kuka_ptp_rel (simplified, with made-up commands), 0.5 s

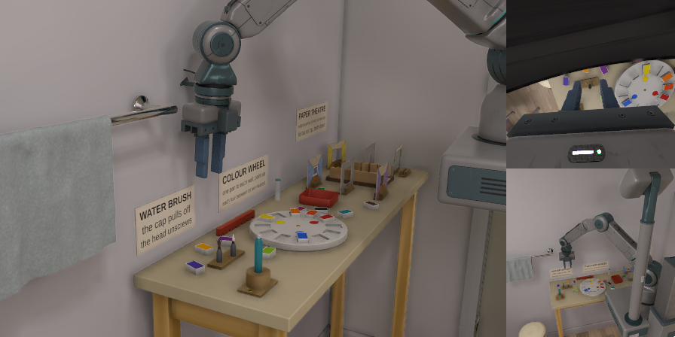R joints -37 49 5 81 -10 48 54, 541 386 159, 8 -2 -100, -12 -99 1, 32. Torso joints 492. Base. Camera 32 1188 402, 45 -86 -25, -88 -47 1

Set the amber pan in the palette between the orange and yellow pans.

PTP_REL {A1 -1.28, A2 2.18, A3 -1.03, A4 -3.08, A5 0.69, A6 1.26, A7 3.65}
